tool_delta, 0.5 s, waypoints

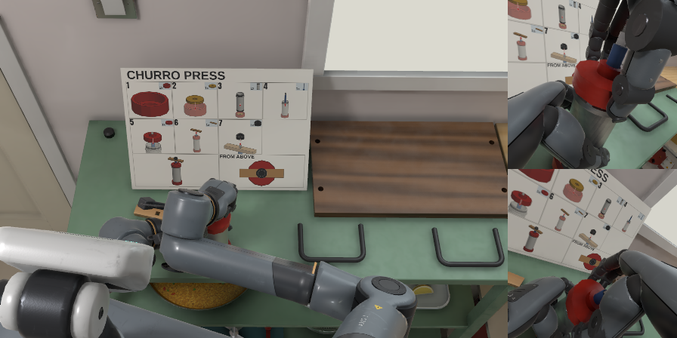R -78 1055 582, 0 100 0, 43 0 90, 63, tips 18 6 123, 27 86 125, 6 86 125, -14 43 57. L -69 1147 579, 76 62 -21, -27 0 -96, 44, tips 17 -16 123, 26 -74 124, 6 -79 125, -14 -43 56. Base. Camera 1223, 0 84 55, 100 0 0

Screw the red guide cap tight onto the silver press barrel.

R500501501499499434515t499490500i501510500m500510500r500498504 L500500499500500500485t500486498i501504499m499510498r500501501 B500500500
